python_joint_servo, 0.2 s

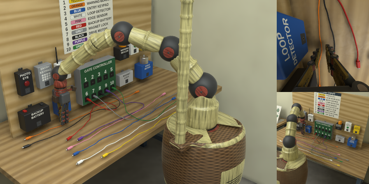R joints -36 43 23 64 -2 47 -63, 632 431 799, 6 1 -100, -98 -18 -6, 19. Torso joints 163. Base. Camera -887 1087 1733, 71 -55 -43, -61 -79 0
arm.servo_j([-0.632, 0.742, 0.406, 1.113, -0.040, 0.817, -1.091])
arm.gripper.move(0.019)
torso.move(0.163)
base.move(0.000, 0.000, 0.000)

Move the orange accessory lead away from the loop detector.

arm.servo_j([-0.631, 0.759, 0.416, 1.110, -0.042, 0.787, -1.090])
